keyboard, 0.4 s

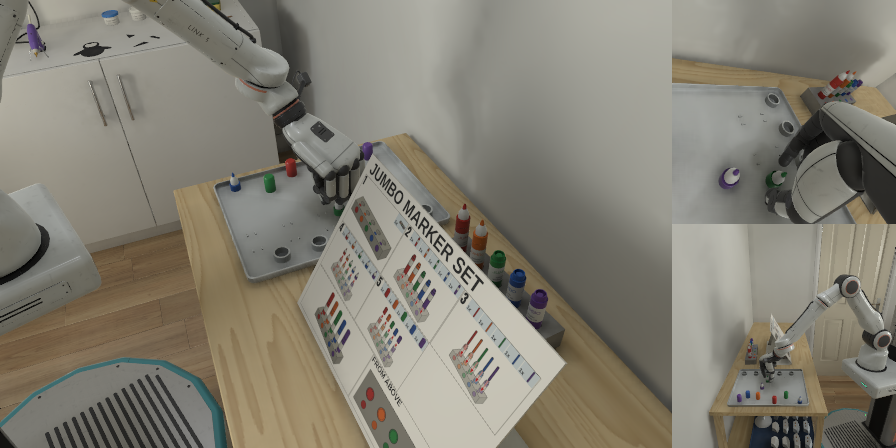R -34 677 892, 0 100 -1, 87 0 -50, 20, tips 21 38 177, 22 96 178, 9 61 105, -14 57 94, -30 56 84. Base. Camera 715, -4 64 77, 100 6 0

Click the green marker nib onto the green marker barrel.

> x10 thumb 0 7 0 index 1 -8 0
